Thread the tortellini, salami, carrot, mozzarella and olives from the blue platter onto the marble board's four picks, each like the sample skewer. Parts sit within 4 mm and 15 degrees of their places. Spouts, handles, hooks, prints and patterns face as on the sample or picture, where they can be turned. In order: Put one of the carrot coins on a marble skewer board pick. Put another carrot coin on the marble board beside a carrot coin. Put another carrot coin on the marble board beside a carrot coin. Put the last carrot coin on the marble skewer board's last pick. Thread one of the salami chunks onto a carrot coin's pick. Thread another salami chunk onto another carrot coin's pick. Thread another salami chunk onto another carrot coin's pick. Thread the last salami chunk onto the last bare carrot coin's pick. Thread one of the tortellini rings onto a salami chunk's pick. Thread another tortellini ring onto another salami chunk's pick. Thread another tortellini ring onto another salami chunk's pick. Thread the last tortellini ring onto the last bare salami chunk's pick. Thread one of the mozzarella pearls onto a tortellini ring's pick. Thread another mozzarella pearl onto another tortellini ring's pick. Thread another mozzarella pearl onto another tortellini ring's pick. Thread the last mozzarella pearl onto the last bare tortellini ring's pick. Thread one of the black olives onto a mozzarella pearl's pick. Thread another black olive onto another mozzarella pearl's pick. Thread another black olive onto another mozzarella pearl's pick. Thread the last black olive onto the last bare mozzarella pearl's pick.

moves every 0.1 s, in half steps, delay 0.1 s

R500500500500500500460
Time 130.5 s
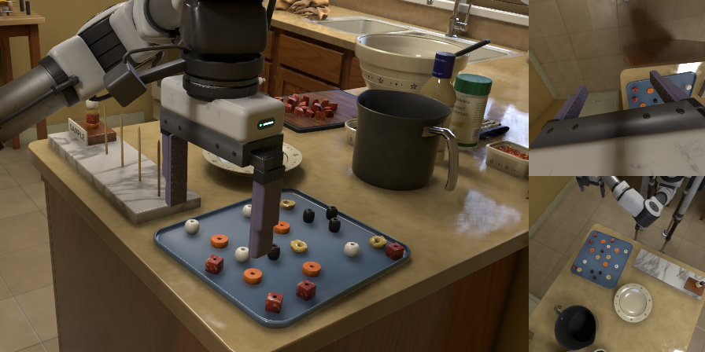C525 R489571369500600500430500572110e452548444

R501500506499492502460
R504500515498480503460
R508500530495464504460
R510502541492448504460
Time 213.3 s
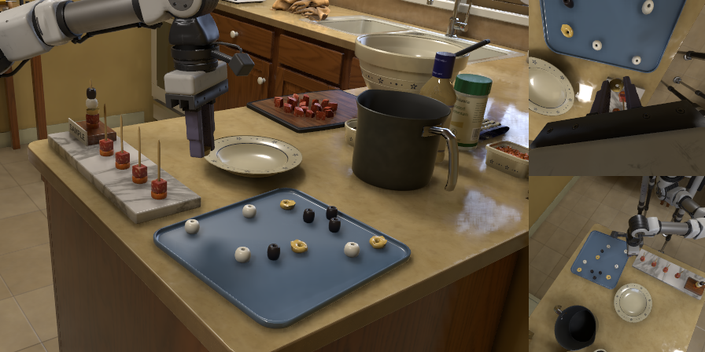C525 R477590461510599496457500410024e387561480

R457486527500566500500e463488494
R455486527500566500500e464486492
R453486529500564500500e464488492
R452488530502560501500e462488491
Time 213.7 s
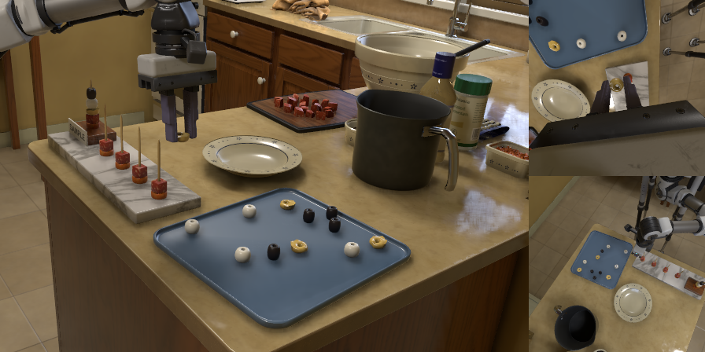C525 R468587466507599491419500441024e379558479

R460494526502546501500e468486490
R470498518499530502500e476492493
R486500510499514502500e489498498
R496500502500504500500
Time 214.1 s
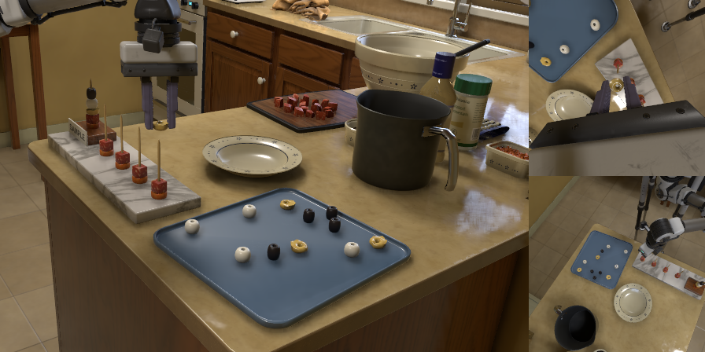C525 R460586471503599490404500472024e372556477

R500500500
R500500500
R501500498
R504502491
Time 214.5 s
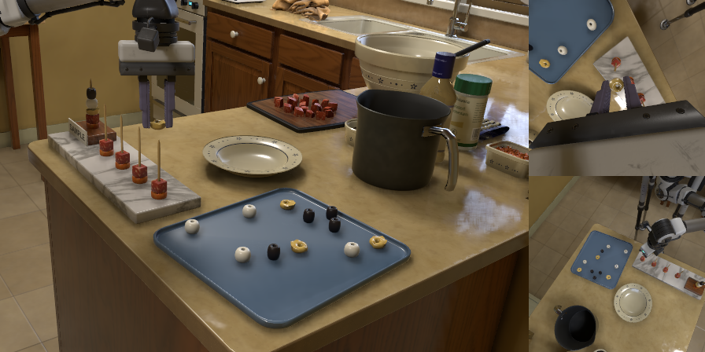C525 R459586472503599490404500473024e371556477

R504504483
R505506479
R505508479
R504510488
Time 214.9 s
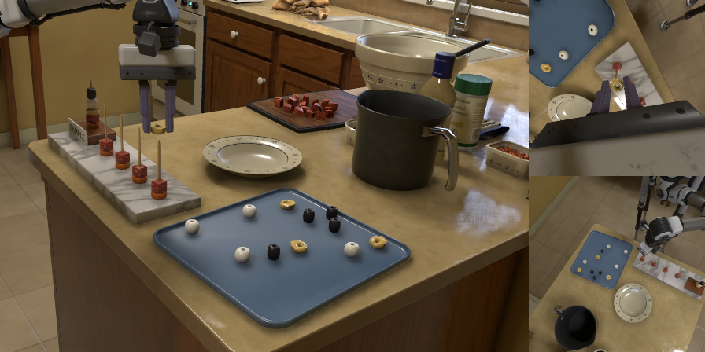C525 R460586469503599490404500473024e372556477

R502512494
R501516498
R500522500
R499532502
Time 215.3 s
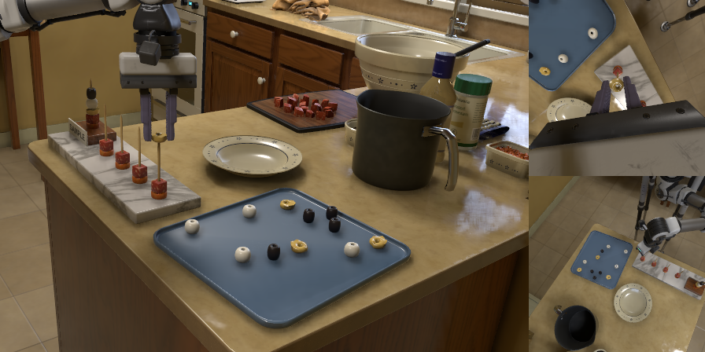C525 R460590467503599490404500473024e372557477

R499544502
R499552502
R499554502
R499554502
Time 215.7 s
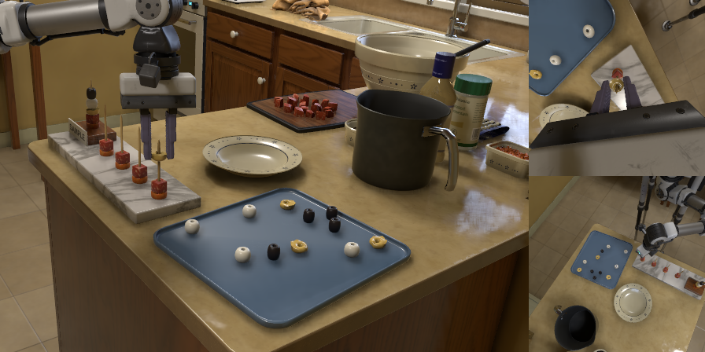C525 R460598467503599490404500473024e371561478

R499550502
R499536502
R499522502500502500513
R499508502
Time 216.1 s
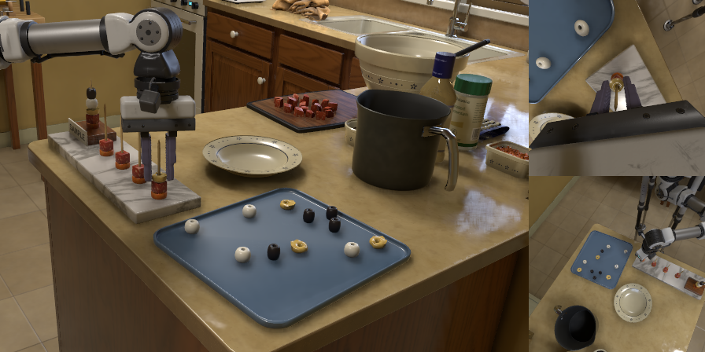C525 R460607467503599490404500473024e370566479

hold
R499502502
hold
hold
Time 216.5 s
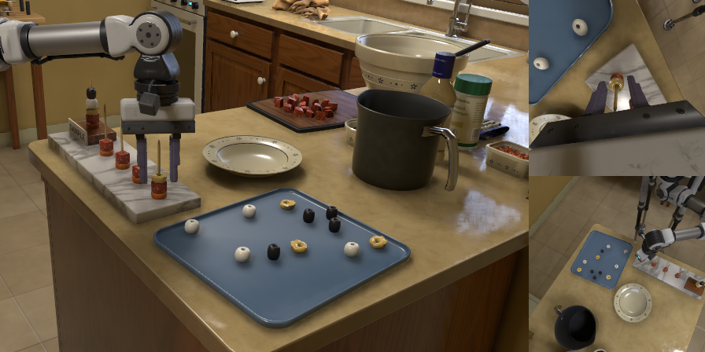C525 R460607468503599490403500474037e370567479

hold
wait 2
R500486507
R499472519
R505462535
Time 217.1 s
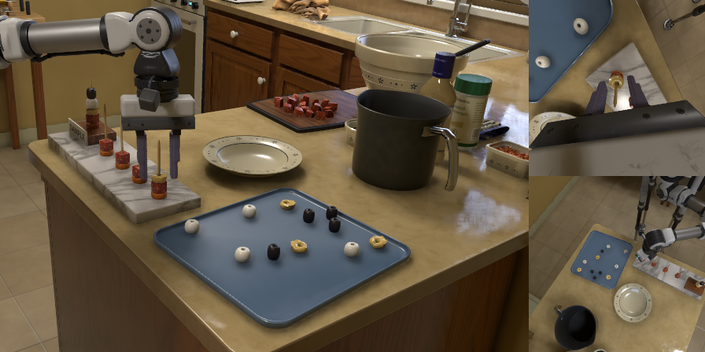C525 R460605469503599490403500474037e370566479

R519462547
R547478537
R574500517
R590516489500504500500
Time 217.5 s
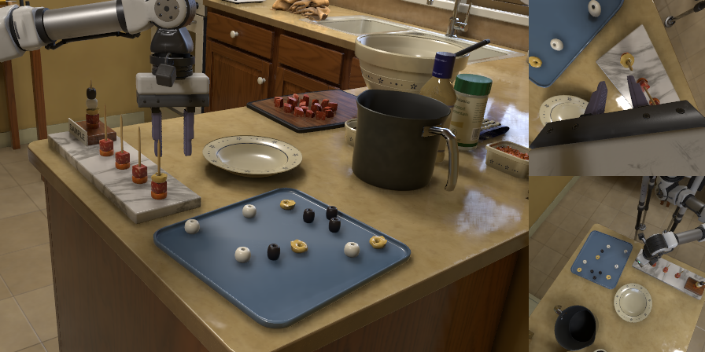C525 R467599476503599489403500474037e375563480

R594522465498510499500
R592522444494518498500
R586520435491524499500
R582518428491528499500
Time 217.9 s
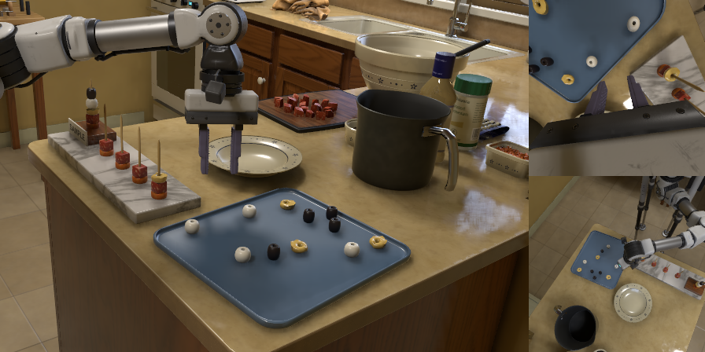C525 R487603468502599486401500484037e395564480

R578516425489530498500
R576514421489532498500
R573514419488530499500
R569512421490528500500
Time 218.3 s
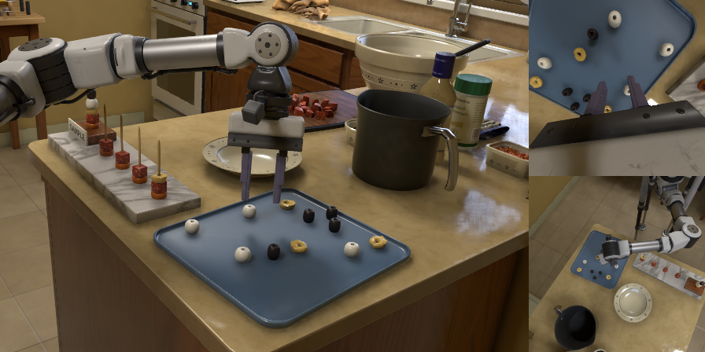C525 R504607452498598478400500507037e414568477

R564510428493524500500
R550508442494516501500
R532506461497508501500
R515504481498504499500
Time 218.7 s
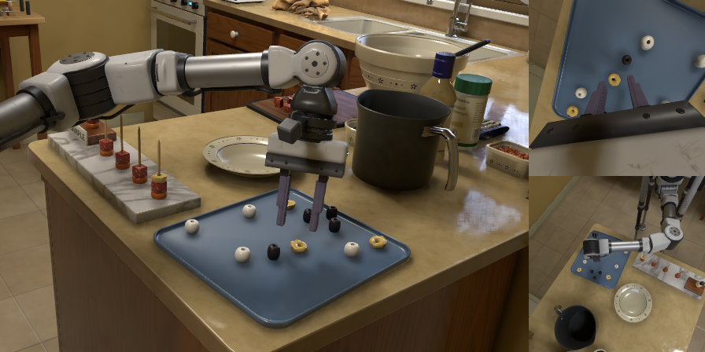C525 R516609437493596474402499522037e432571470

hold
hold
hold
R499508502
R498520503500502500500
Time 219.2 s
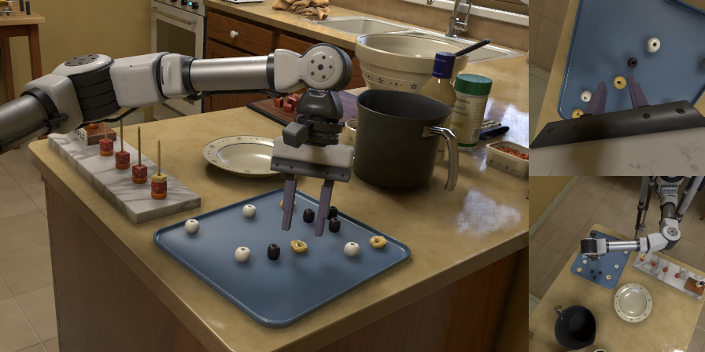C525 R517609436494596473403500523037e434571469

R498528503
R497528501
R498522499
R500516500500500500497
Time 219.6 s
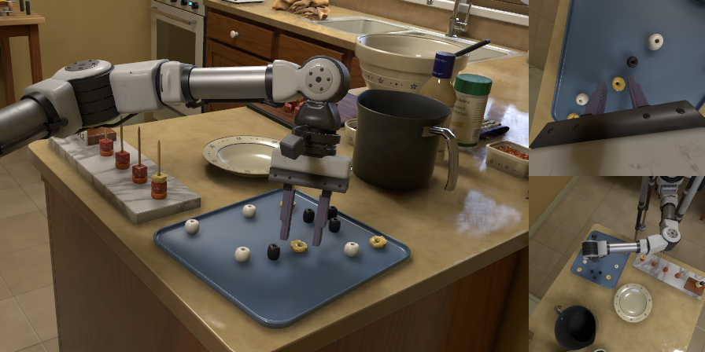C525 R516614436493596473403500524037e433574470

R500510500
hold
hold
R502500501500500500497
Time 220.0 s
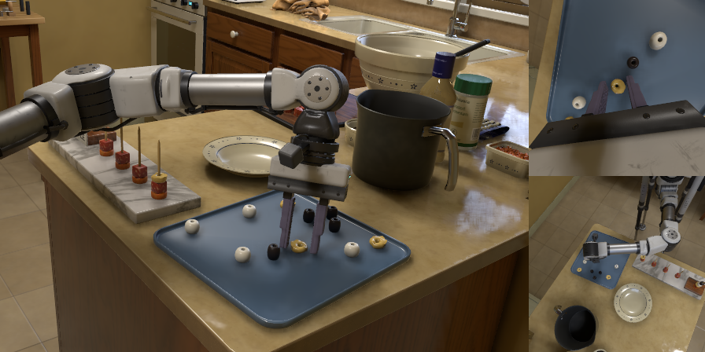C525 R516616436493596473403500524034e433575470

hold
R500500500500500500497
hold
R500500500500500500497
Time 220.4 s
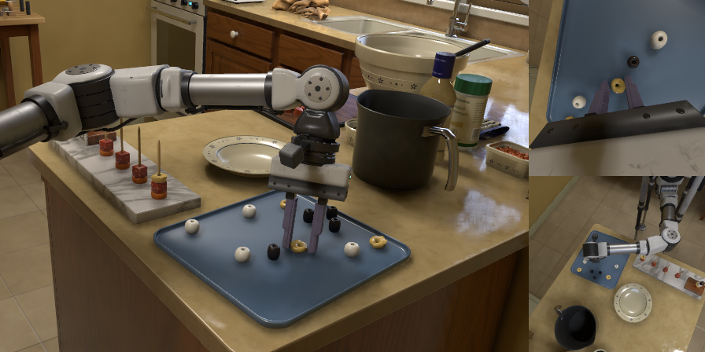C525 R517616437493596473403500524028e433575470

hold
R500500500500500500497
hold
R500498500
R500480500
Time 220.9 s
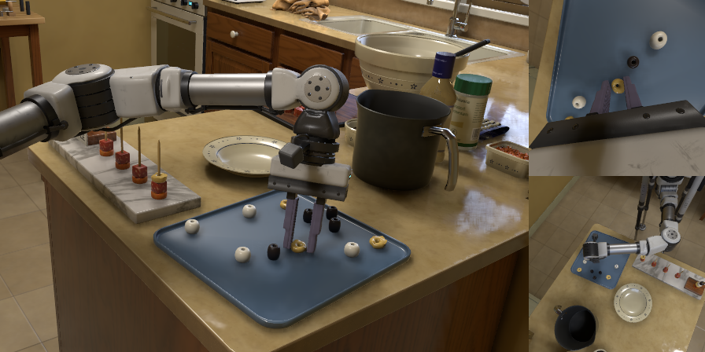C525 R517616436493596473403500524024e433575470

R497460501500496500500
R488438506500474500500
R474426516500448500500
R460432526500436500500e430452524
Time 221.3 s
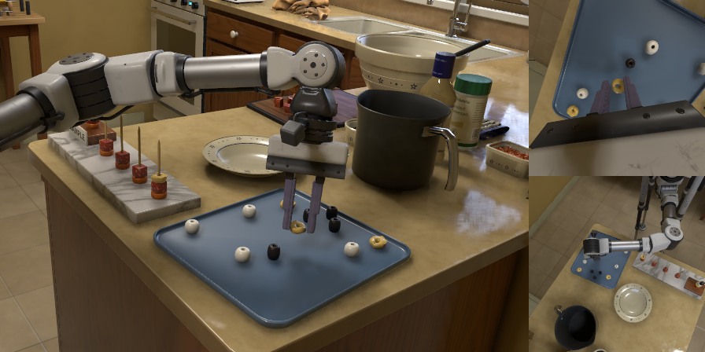C525 R515606437497596473401500511024e431571471

R451448529500434500500
R448462530500432500500
R448470532500432500500
R448472532499432502500
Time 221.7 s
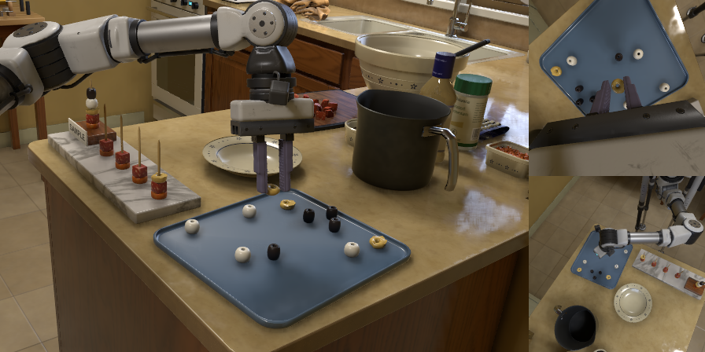C525 R506597443509596475405501467024e414562476

R450476531499432502500
R451478532500432500500
R451480532500432500500e425478499
R451484532500434500500e431494501
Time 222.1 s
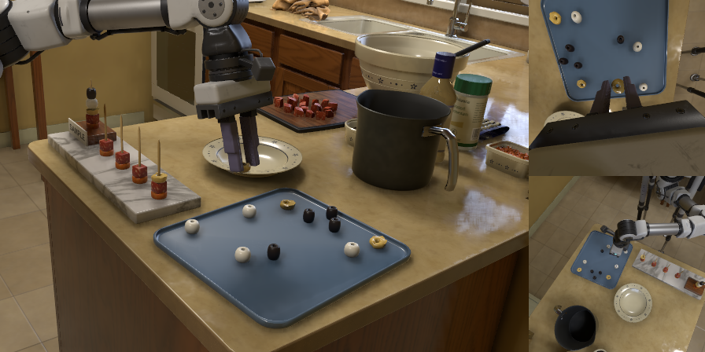C525 R493591451522596484438501421024e396555477

R451486532498434499500e440506502
R449488535499432502500e441504501
R447488534499432502500e441492494
R447490534500432500500e446500494
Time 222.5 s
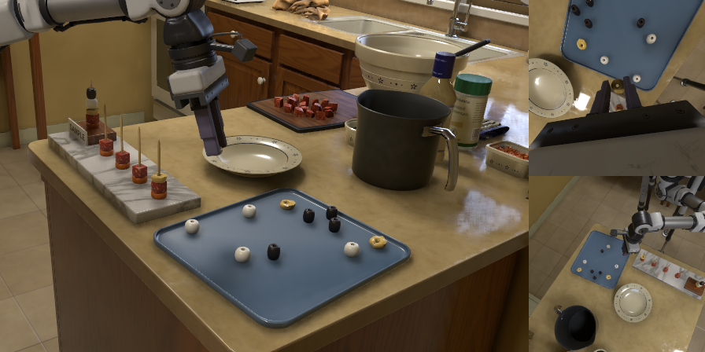C525 R483588458527596496484500401024e382554477

R445492535500432500500e448498491
R443494536499432502500e447486485
R441494537499432502500e452496489
R436494536502432501500e455500488
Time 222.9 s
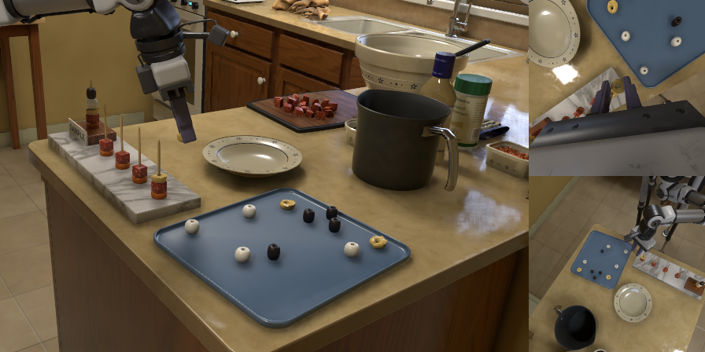C525 R470586465526596509535500406024e370553475

R434498539500432500500e447486478
R428498540500434500500e443476470
R428498540500440500500
R440500534499454502500
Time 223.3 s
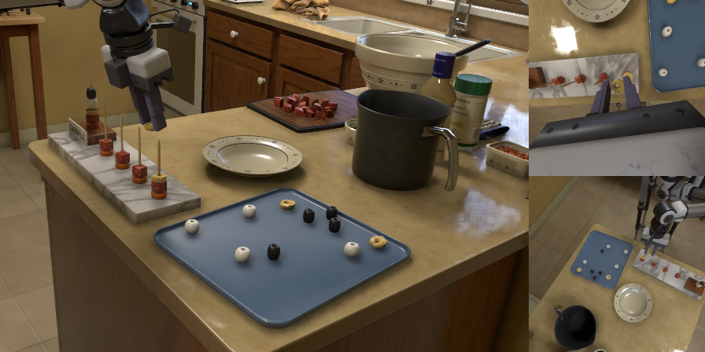C525 R455585474519596521575500434024e358551471

R457502524499470502500
R479500512502484501500
hold
R500500500
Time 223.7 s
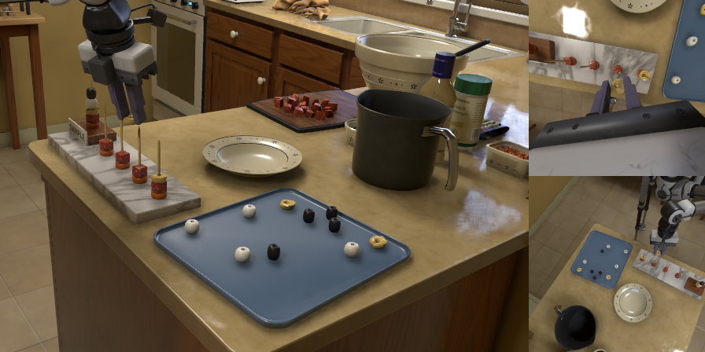C525 R448585478514596524587500450024e351549467

hold
hold
R504502508500498500500
R509504516
R512506518498496499500e514512512
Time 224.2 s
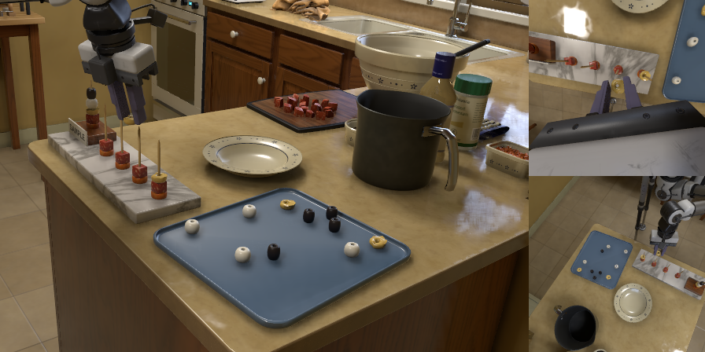C525 R448586479514596525587500451024e351548467

R510508514e514520515
R506510509500498500500e511522515
R502510504e508522513
R502514501e503518509
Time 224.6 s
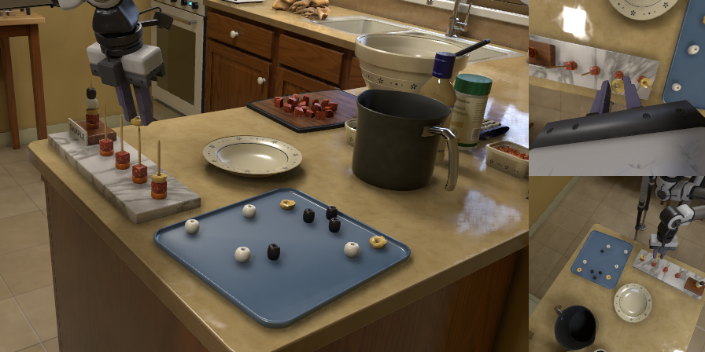C525 R450587482513596524588500453024e354552470

R502520501
R500532500
R498544499
R500552500
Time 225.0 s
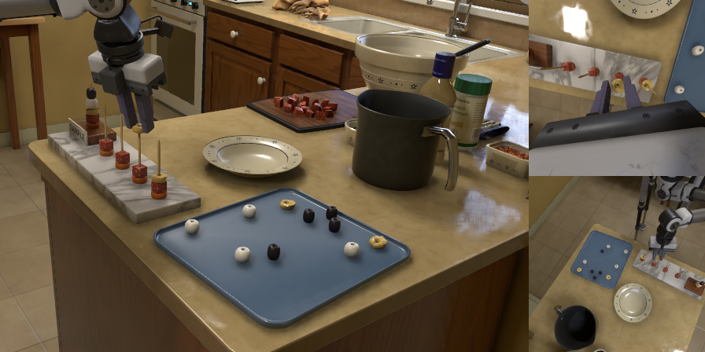C525 R450591482513596525588500453024e354555471

R499554502
R499552502
R497550501
R498538499
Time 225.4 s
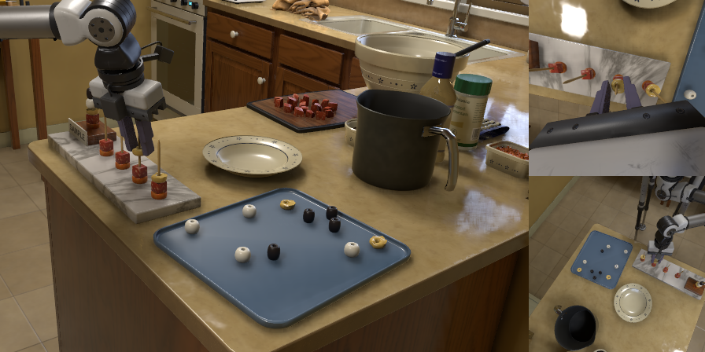C525 R450602482513596525588500453024e353559472

R500522500499500502513
R500508500
R500504500
R500502500500500500500
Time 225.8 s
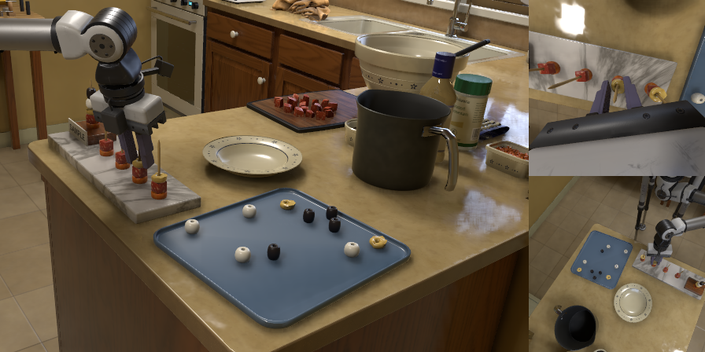C525 R450606482513596524588500453024e353561473

hold
hold
hold
hold
R498484496
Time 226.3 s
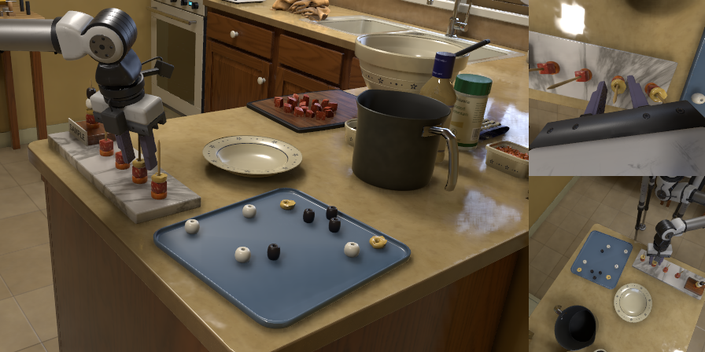C525 R450607482513596524588500453037e353561473

R494464491
R492440480
R493426471
R506428470
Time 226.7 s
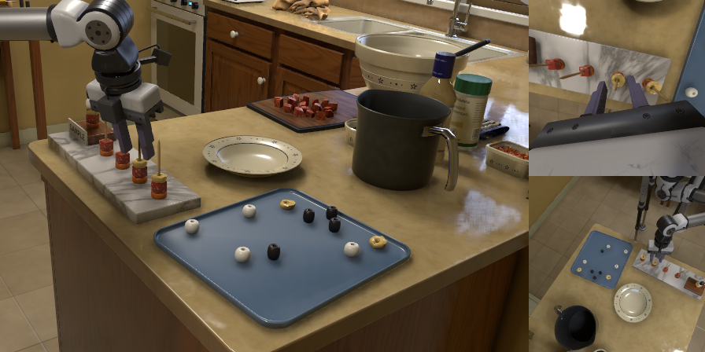C525 R449599480513596525588500453037e352558471

R526442477
R551470489
R573494500501502498500
R589508505504508498500e580496521
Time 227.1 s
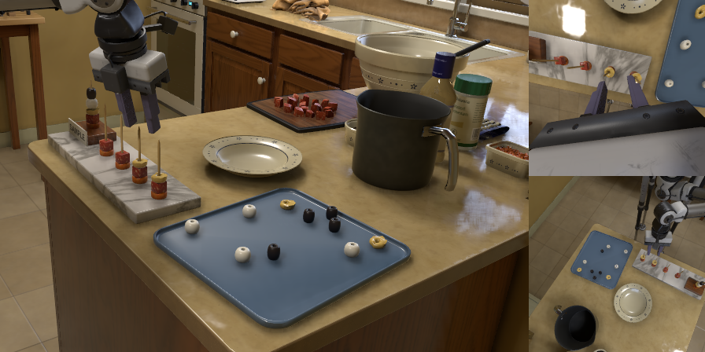C525 R453587475513596525588500453037e359550471

R598512507507514497500e585508525
R601520504509516494500e588536531
R602526500510518492500e586542527
R599534498510520492500
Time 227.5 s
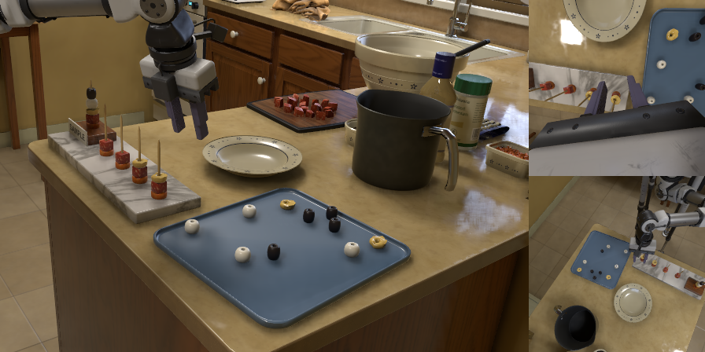C525 R475590476517595527584500446037e377552476

R595538495510520492500
R592544493510520490500
R592548490508520491500
R587548490507518493500
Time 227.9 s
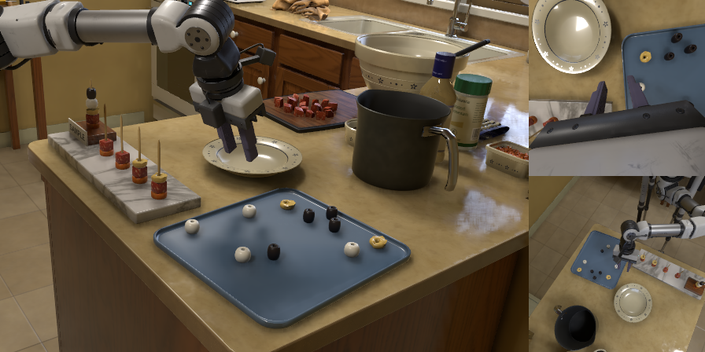C525 R495597475527591530575500434037e393558479

R579546491507514493500
R558536494505510493500
R538526494503506495500
R518512498501504498500
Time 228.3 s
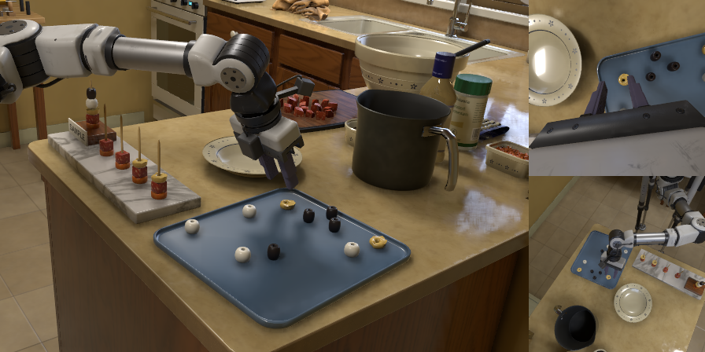C525 R511606473533589531568500427037e405563479

R506504499
hold
hold
R500512500501502498500
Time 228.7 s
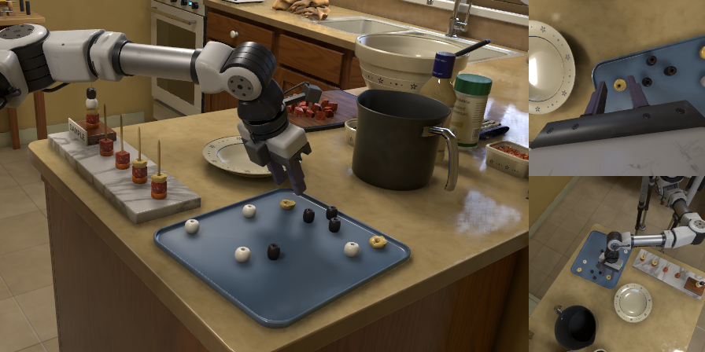C525 R514608473535588531567500425037e407564478

R500522500501504498500
R500528500
R499528502500502500500
R499526502
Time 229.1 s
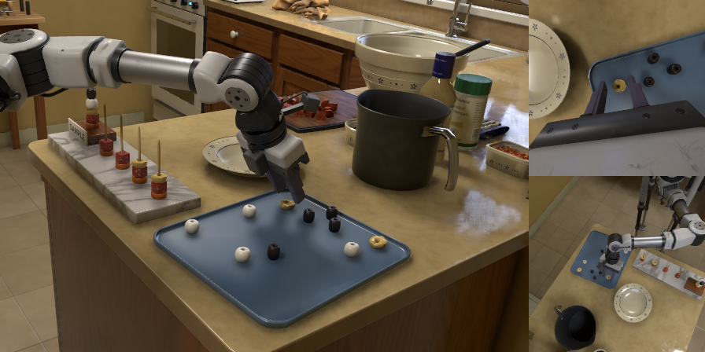C525 R514613473536588531565500424037e406566479

R500518500500500500497
R500508500
R500504500
R500502500500500500497
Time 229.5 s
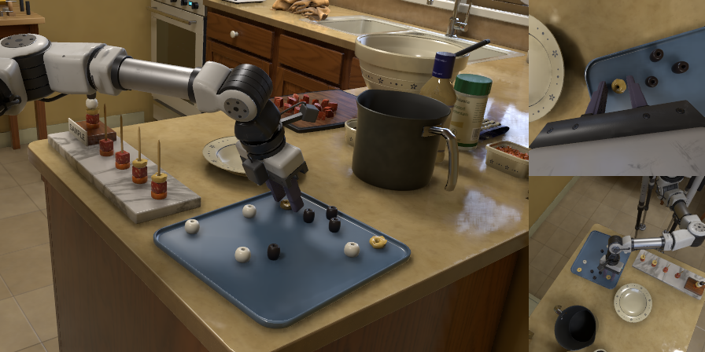C525 R514616473536588531565500424035e406568479

hold
R500500500500500500497
hold
R500500500500500500497
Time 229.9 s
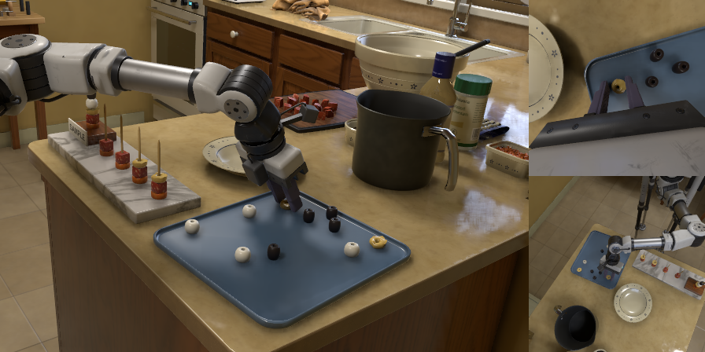C525 R514616473536588531565500424029e406568480

hold
R500500500500500500497
hold
hold
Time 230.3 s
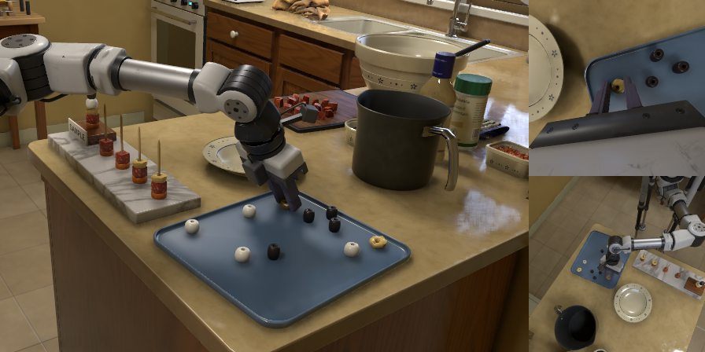C525 R514616473536588531565500424024e406568480

R500482500500500500497
R497462501
R482444505500506500500
R463438511499512502500
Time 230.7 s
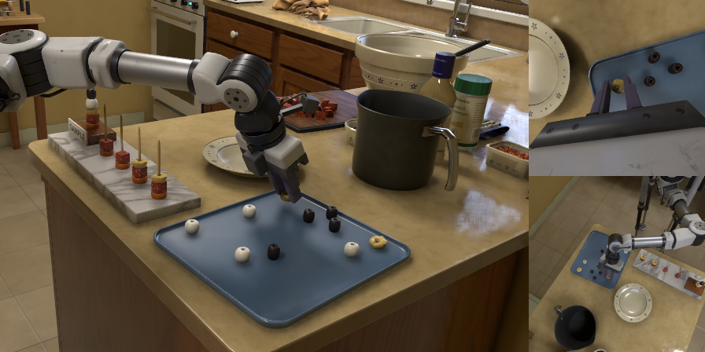C525 R514611473536588531564500424024e406566479

R441440518500516500500
R423450520500518500500
R414460523498522499500
R411466524498524499500
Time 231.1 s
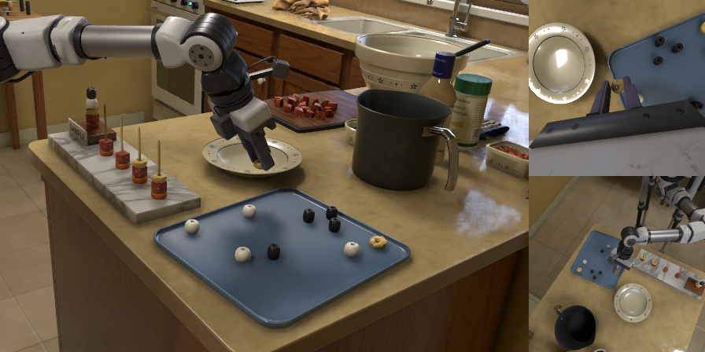C525 R500599477540588526555500416024e392562480

R408470524500524500500e402524498
R407474526500524500500
R407478526499524502500
R405478525499522502500
